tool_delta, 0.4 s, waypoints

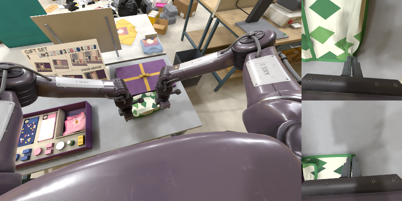R 70 668 333, 0 100 0, 34 0 -94, 3. L -130 668 265, 0 100 0, 34 0 -94, 3. Base. Head -14 60. Camera 687, 0 87 50, 100 0 0

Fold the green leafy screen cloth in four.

R500500455500500503497 L498498456500500503497 B500500500
